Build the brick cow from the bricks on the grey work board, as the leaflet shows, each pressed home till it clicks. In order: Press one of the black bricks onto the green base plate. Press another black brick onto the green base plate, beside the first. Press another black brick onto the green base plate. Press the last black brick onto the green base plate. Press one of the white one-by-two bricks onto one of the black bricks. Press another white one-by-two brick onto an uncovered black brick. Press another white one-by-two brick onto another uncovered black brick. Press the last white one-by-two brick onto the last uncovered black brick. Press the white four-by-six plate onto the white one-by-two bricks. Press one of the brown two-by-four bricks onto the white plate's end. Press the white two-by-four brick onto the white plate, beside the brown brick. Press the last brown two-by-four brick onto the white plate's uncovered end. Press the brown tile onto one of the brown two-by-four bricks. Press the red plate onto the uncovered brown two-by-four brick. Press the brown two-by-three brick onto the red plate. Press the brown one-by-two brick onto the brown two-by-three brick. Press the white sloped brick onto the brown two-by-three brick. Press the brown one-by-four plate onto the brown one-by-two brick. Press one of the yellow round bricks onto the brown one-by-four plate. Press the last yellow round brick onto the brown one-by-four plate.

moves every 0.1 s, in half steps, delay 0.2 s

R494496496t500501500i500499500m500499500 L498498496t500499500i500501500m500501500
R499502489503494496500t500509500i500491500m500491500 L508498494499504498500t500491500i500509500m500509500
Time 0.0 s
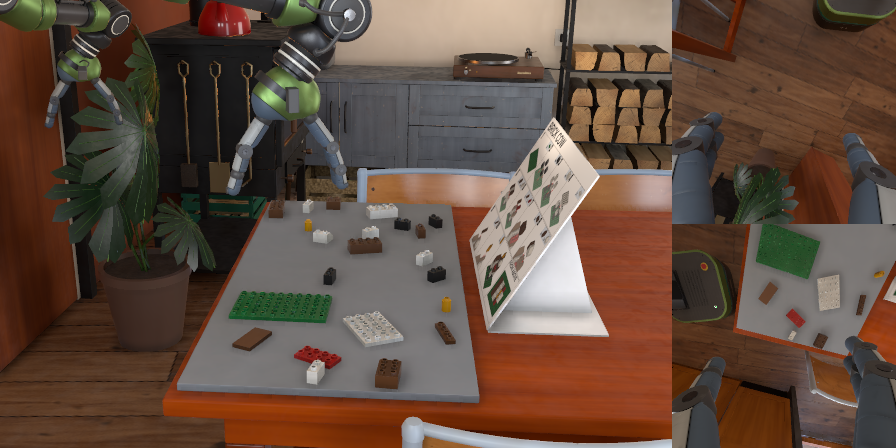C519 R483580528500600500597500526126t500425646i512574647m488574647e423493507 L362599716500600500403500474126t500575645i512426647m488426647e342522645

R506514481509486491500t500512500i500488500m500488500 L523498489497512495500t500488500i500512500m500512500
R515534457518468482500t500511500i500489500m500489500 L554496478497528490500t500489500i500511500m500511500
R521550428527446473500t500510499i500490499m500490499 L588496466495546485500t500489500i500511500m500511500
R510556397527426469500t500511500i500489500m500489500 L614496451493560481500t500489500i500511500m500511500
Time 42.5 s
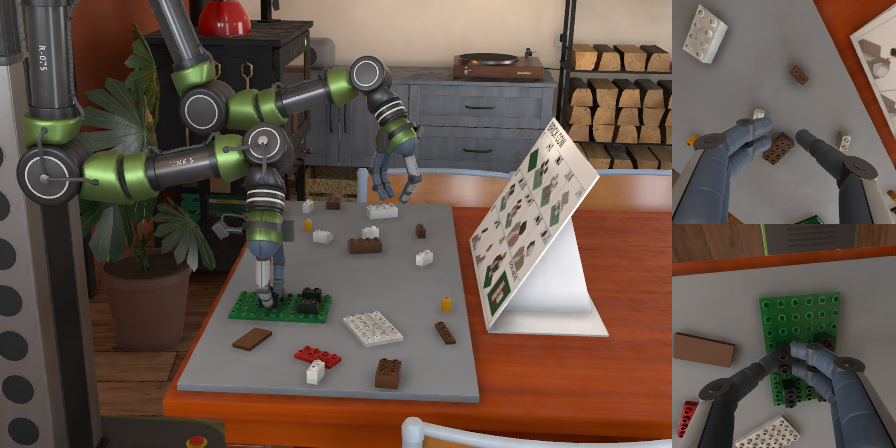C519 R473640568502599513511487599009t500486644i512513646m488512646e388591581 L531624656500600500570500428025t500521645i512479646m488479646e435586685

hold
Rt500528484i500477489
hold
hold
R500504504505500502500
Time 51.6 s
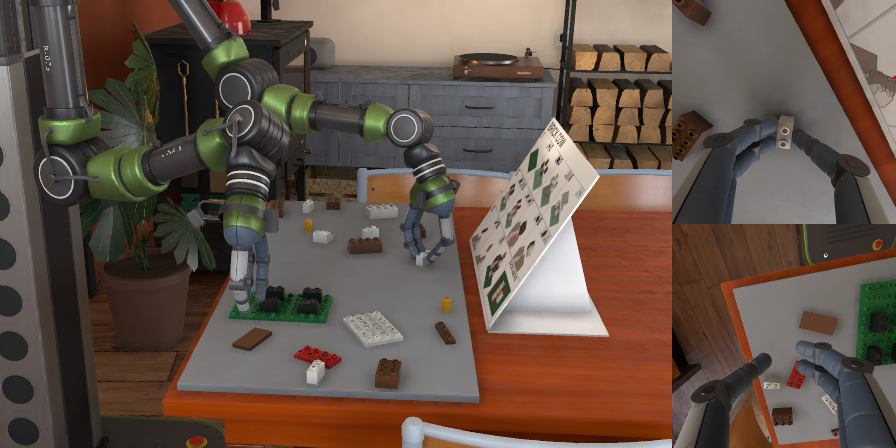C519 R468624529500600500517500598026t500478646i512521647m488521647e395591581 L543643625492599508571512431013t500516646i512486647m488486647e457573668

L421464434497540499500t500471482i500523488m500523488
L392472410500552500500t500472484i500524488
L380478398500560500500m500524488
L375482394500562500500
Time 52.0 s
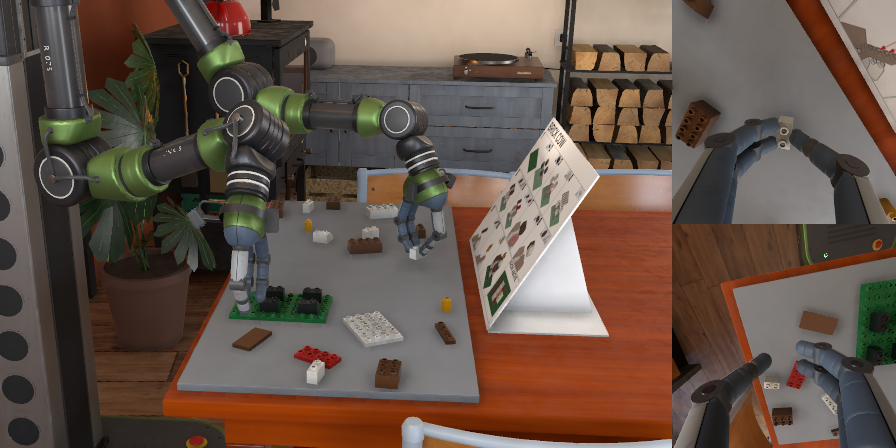C519 R468624529500600500517500598026t500478646i512521647m488521647e395591581 L537638620493599508564511424009t500513644i512487646m488487646e453575667

L372484393498562501500
L372484393499562503500
L372484393499562503500
L375484394500562500500
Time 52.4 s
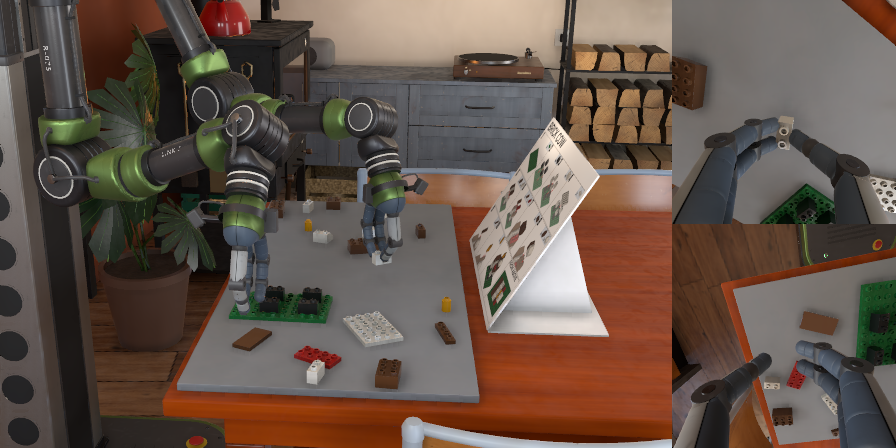C519 R468624529500600500517500598026t500478646i512521647m488521647e395591581 L519635603497599511536511407009t500513644i512487646m488487646e444579664

L380488400500558500500
L401494419498548501500
L427498442498536501500
L457500467
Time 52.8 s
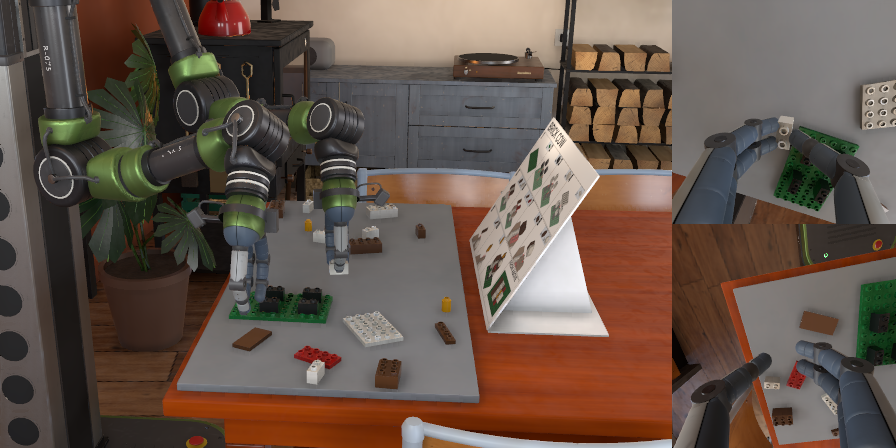C519 R468624529500600500517500598026t500478646i512521647m488521647e395591581 L499633586500599512503512401009t500513644i512487646m488487646e437580659

hold
hold
Lt500474486i500525487
hold
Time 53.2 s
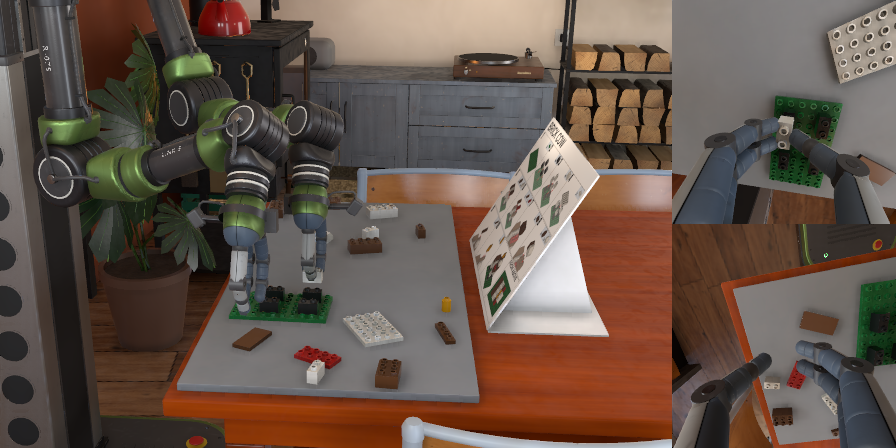C519 R468624529500600500517500598026t500478646i512521647m488521647e395591581 L490633579502599511488511401009t500513644i512487646m488487646e435579656

hold
L498504501504498500500
L497508499509496500500
L497514499
L498516501506498499500
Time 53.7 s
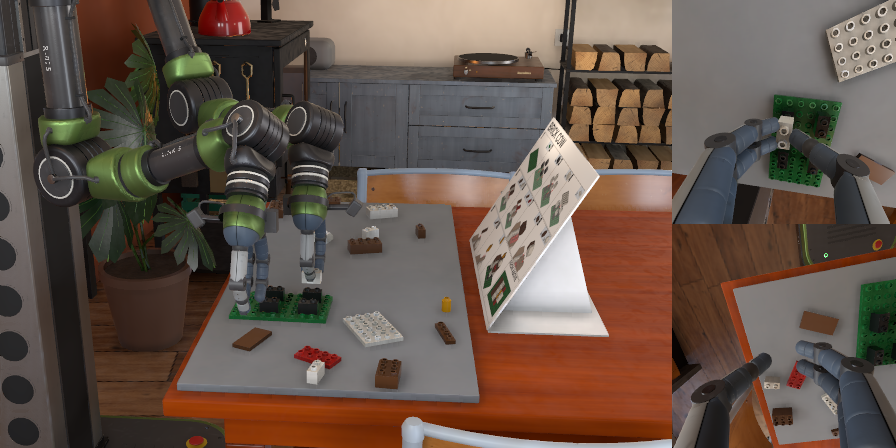C519 R468624529500600500517500598026t500478646i512521647m488521647e395591581 L490634579501599512488512401009t500513644i512487646m488487646e435579656

L498516501
L499516503
L499516503
L497520504502500499500
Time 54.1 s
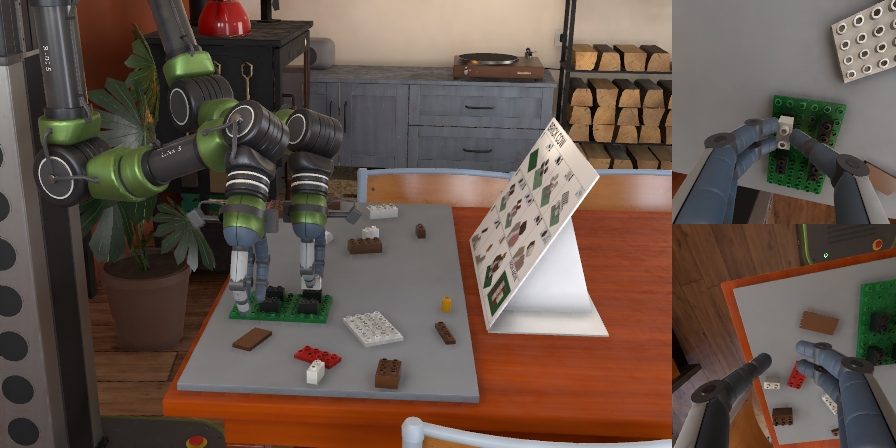C519 R468624529500600500517500598026t500478646i512521647m488521647e395591581 L490636578501599515489515402009t500513644i512487646m488487646e436578654

L495524504
L495526504504500500500
Lt500473485i500524489m500524489
hold
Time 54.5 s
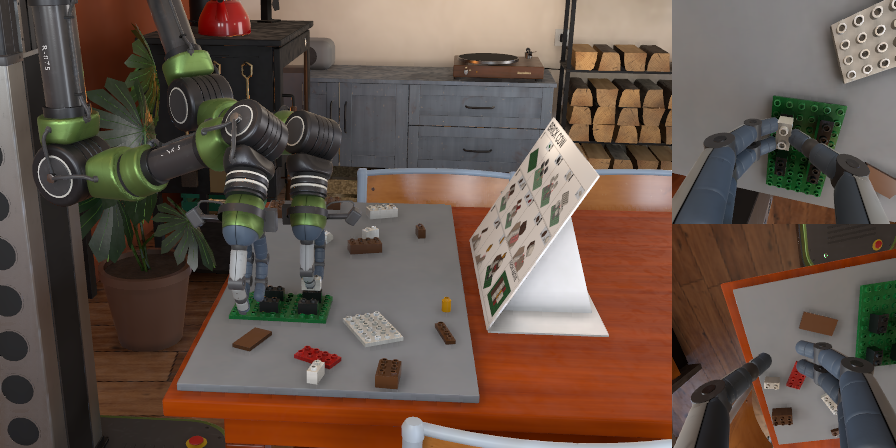C519 R468623529500600500517500598026t500478646i512521647m488521647e395591581 L490637578502599516489516402009t500512643i512487646m488486646e436578654

hold
hold
L497504504
L497486504500500500500
L498482501
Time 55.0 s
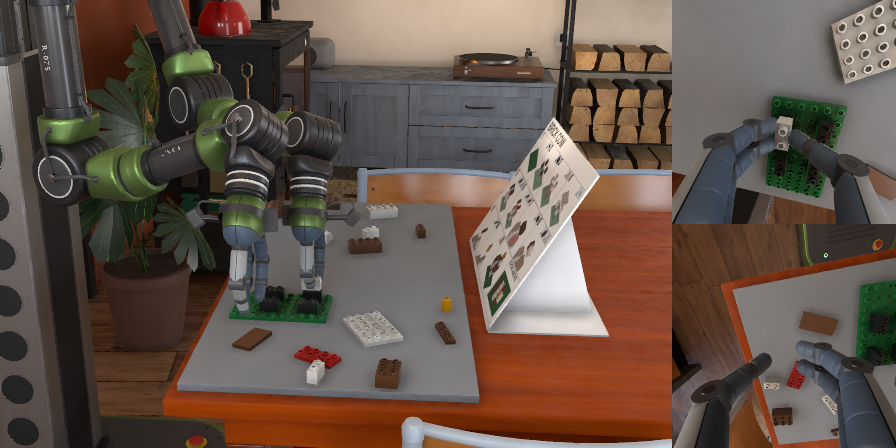C519 R468624529500600500517500598026t500478646i512521647m488521647e396591581 L490637578502599517489517402008t500512643i512486646m488486646e436577653

hold
hold
hold
L497496504
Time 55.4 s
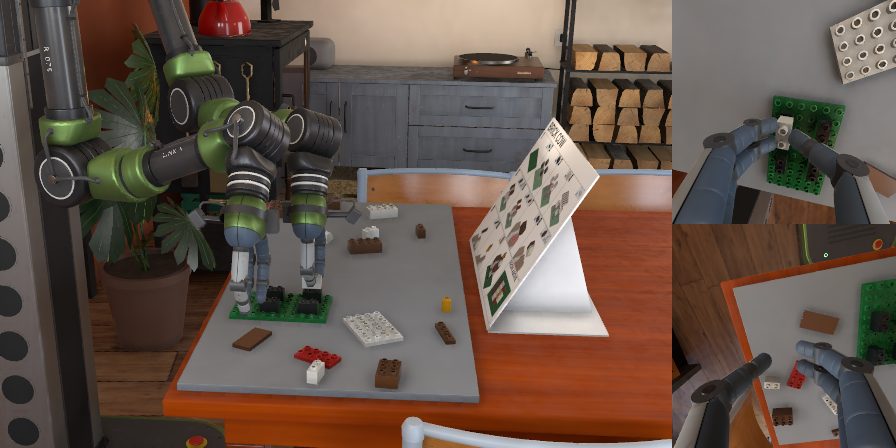C519 R469624528500600500517500598026t500478646i512521647m488521647e396591581 L490635578502599517489517402009t500512643i512486646m488486646e436578653

hold
hold
L501502502
L502506504503502501500
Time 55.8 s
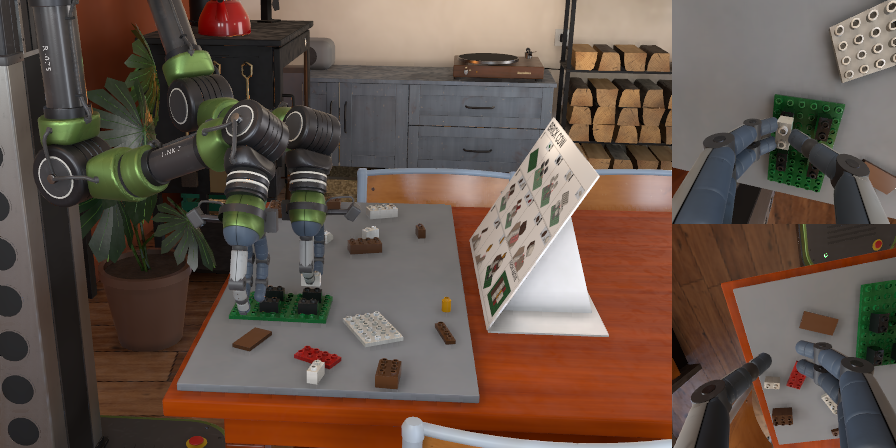C519 R468624529500600500517500598026t500478646i512521647m488521647e395591581 L490635578502599517489517402009t500512643i512486646m488486646e436578653

L502508504
L500508504
L499510503
L499510503
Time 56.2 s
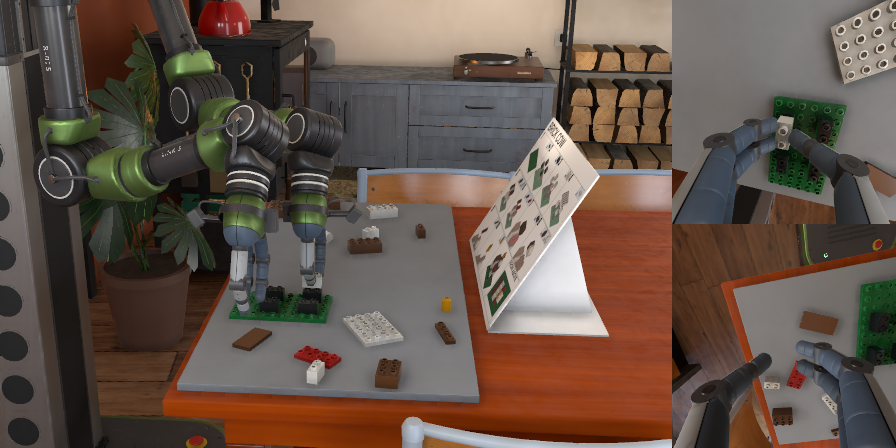C519 R468624529500600500517500598026t500478646i512521647m488521647e395591581 L490636578502598518489518402009t500512643i512486646m488486646e437577653

L496514502502500499500
L495518504
L495520504
L495520504502500499500
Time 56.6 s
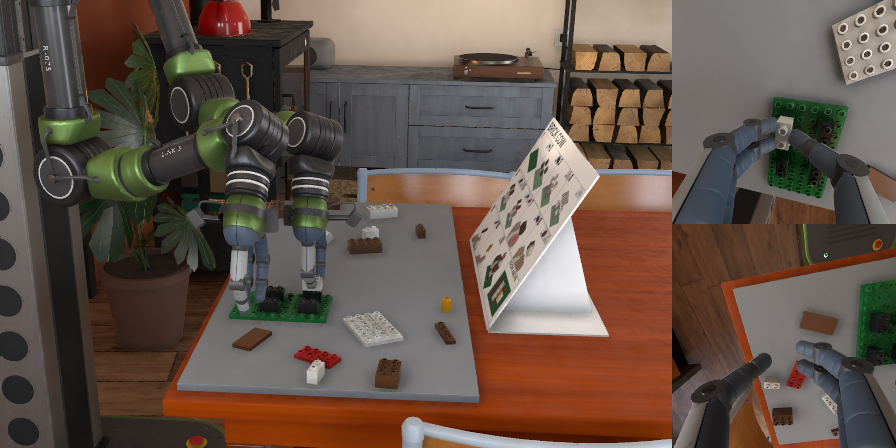C519 R468624529500600500517500598026t500478646i512521647m488521647e395591581 L490637578502598518489519402009t500512643i512486646m488486646e437577653

hold
L495518504503500501500
hold
hold
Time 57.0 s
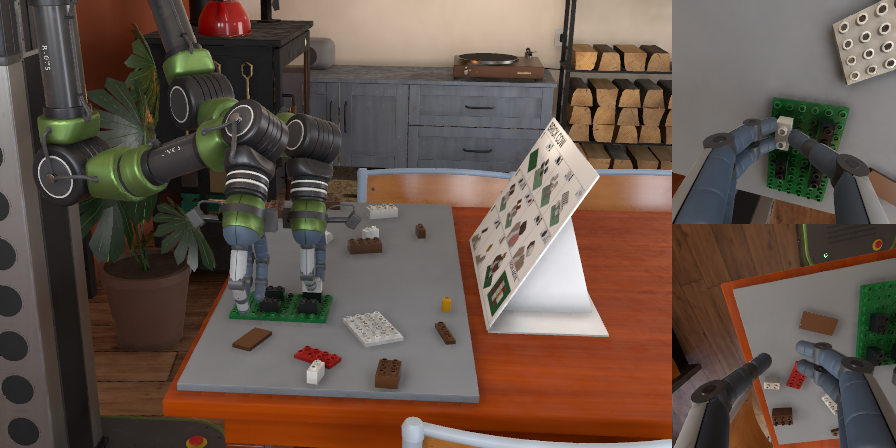C519 R468624529500600500517500598026t500478646i512521647m488521647e395591581 L490638578503598519489519403009t500512643i512486646m488486646e437577652

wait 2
L497508504t500487494i500513495m500513495
L499500503t500499500i500501500m500501500
L499498503t500501500i500499500m500499500
Lt500503500i500498500m500498500
L499498503t500503500i500498500m500498500
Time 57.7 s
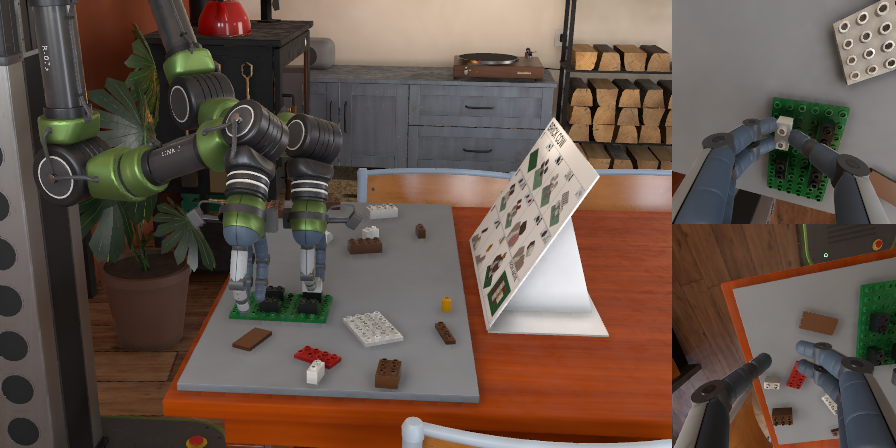C519 R468624529500600500517500598026t500478646i512521647m488521647e396591581 L490638578502598520489520403010t500512643i512485647m488485647e437577652

L499494503m500498500
L498476501t500502500
L498460501i500497500m500498500
L497452499t500502502
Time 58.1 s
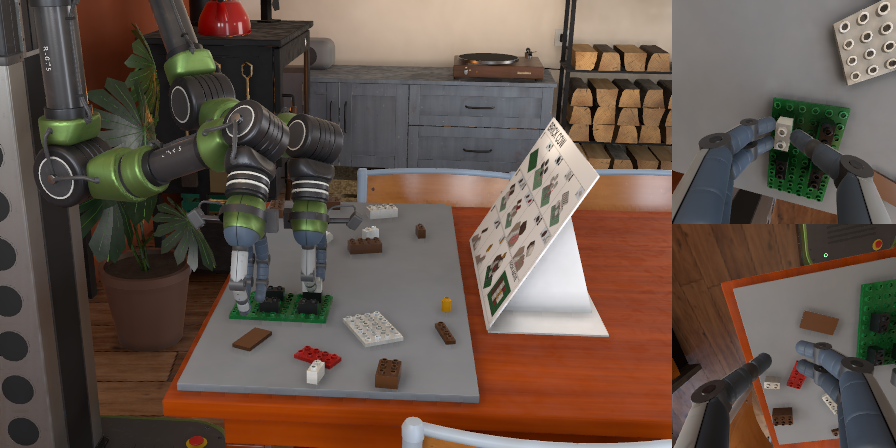C519 R468624529500600500517500598026t500478646i512521647m488521647e395591581 L490638578502598520489520403016t500516643i512483647m488482647e437577652

L498456501t500503502
L498468501t500503502
Lt500503501
hold
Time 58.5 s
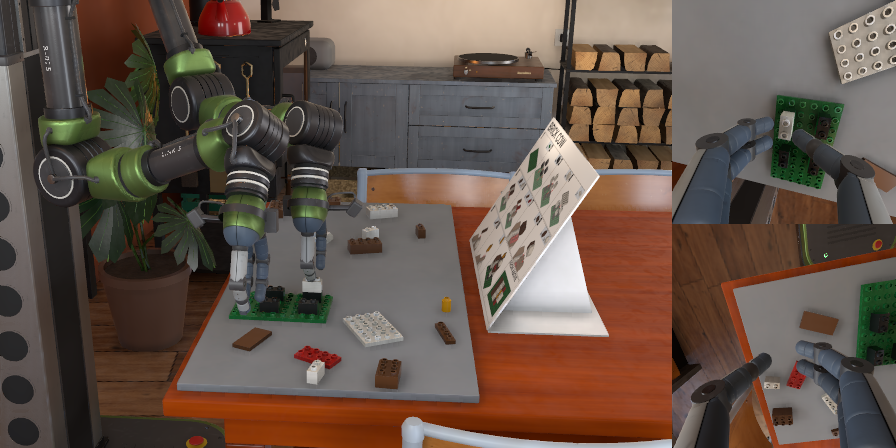C519 R468624529500600500517500598026t500478646i512521647m488521647e395591581 L490632578502598520489520403021t500518644i512480647m488480647e437577652

hold
hold
hold
R499492503e502492499 L499492503e500492500
R499478503e502478499 L499478503e500478500
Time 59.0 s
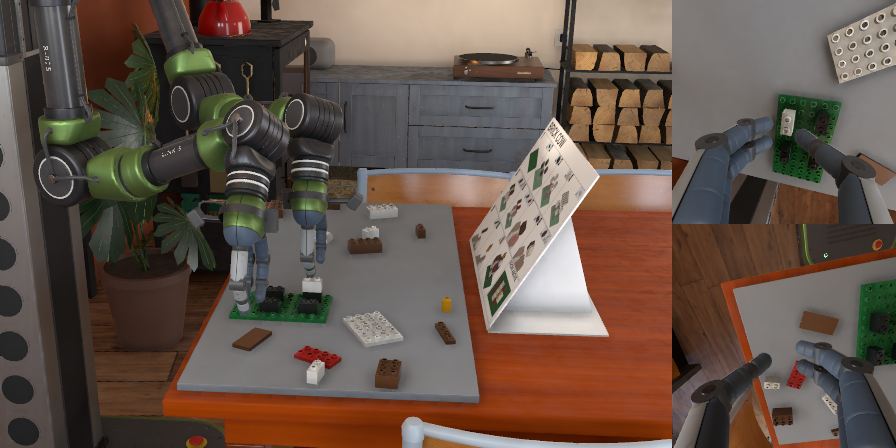C519 R468624529500600500517500598026t500478646i512521647m488521647e395591581 L490629578502598520489520403023t500521645i512480647m488480647e437576652

R499460503e502462499 L498460501e500462500
R498442501e504450498 L498442501e500450500
R496430502e505446497 L496432502e500444500
R496432502e505444497 L499432503e500444500
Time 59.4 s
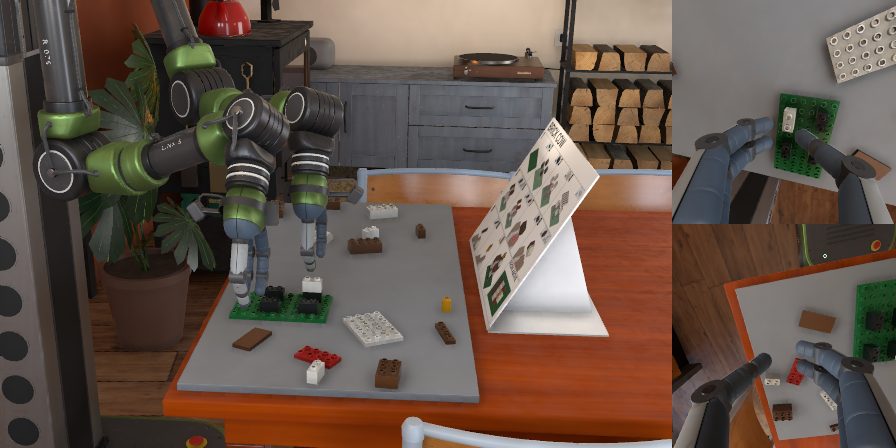C519 R468620529500600500517500598026t500478646i512521647m488521647e396588581 L490626578502598520489520403023t500521645i512480647m488480647e437574652

R499438503e504444498 L499438503e500444500
R499444503e504444498 L499442503e500444500
R499444503e502444499 L498444501e500444500
R498446501e502444499 L498446501e500444500
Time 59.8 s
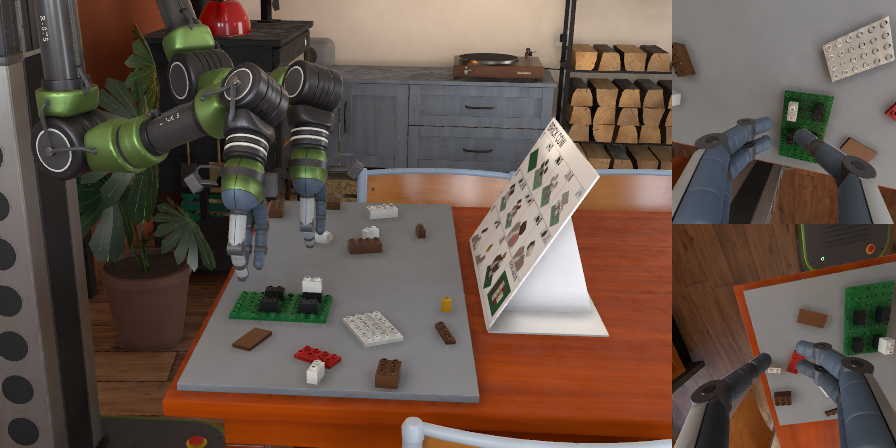C519 R468610529500600500517500598026t500478646i512521647m488521647e396580581 L490616578502598520489520403024t500521645i512480647m488480647e437565652

R496446502e502444499 L498446501e500444500
R496446502e502444499 L499446503e500444500
R497444504e502444499 L499446503e500444500
R499450503e500444500 L499452503e501444502
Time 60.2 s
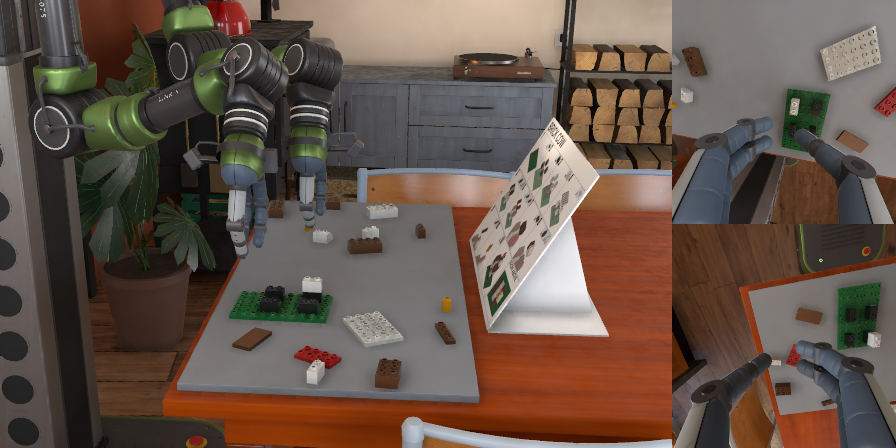C519 R468601529500600500517500598026t500478646i512521647m488521647e396571581 L490607578502598520489520403024t500521645i512480647m488480647e437557652

R499464503e500452500 L496464502e501454502
hold
hold
hold
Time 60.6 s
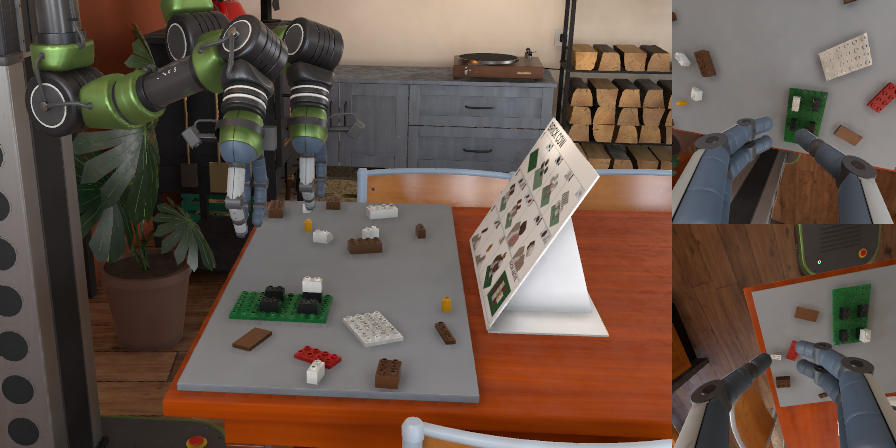C519 R468594529500600500518500598026t500478646i512521647m488521647e396562581 L490600578502598520489520403024t500521645i512480647m488480647e437548652

hold
hold
L499498503 B498494500
B493483500
B488469500
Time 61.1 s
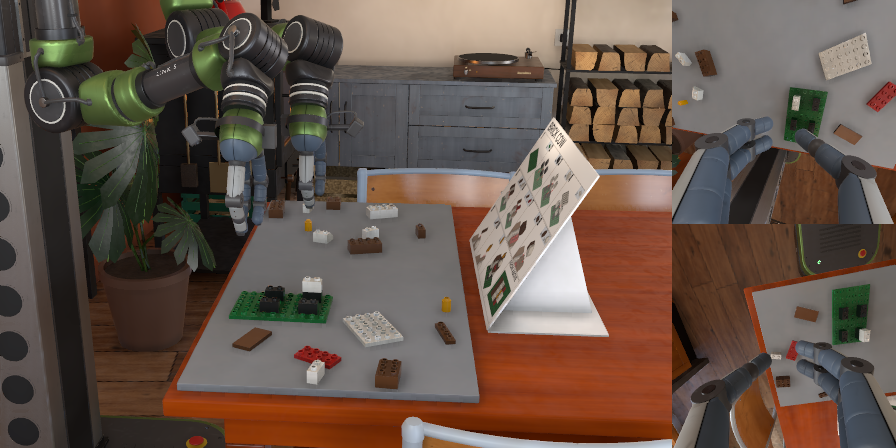C519 R468594529500600500518500598026t500478646i512521647m488521647e395561581 L490600578502598520489520403024t500521645i512480647m488480647e437546652

B483458500
B479449500
B477445500
B478444500
